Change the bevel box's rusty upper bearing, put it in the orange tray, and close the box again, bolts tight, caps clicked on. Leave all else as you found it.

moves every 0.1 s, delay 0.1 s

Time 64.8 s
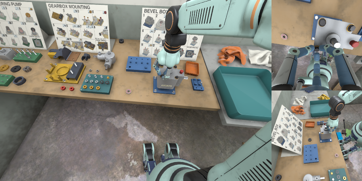C558 R533603336500600500580500440016t500484647i514508647m486508646e548507257

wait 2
R500500500500500500500
hold
Rt500505500i495497500m504498500
R500500500500498500500
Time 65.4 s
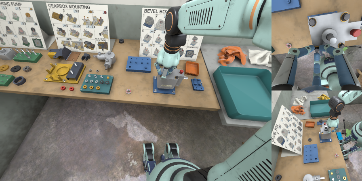C558 R533603336500600500573500431014t500485647i513507647m487508646e548507257

R500500500500492500500t500505500i495497500m504497500
R500500500500472500500t500501500i498499499m500499500
R500501499500452500500t500505497i492496495m506496496
R500501499500442500500t500510494i487492491m513494492
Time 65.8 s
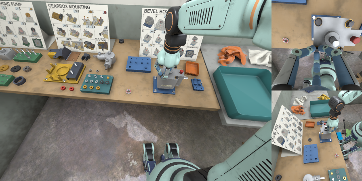C558 R533603336500600500594500465008t500488647i510507647m489506646e548507257

R500500500500441500500t500514492i484489489m517492490
R500500500500441500500t500513493m516493491
R500499500500440500500i485489490
R500499500500441500500
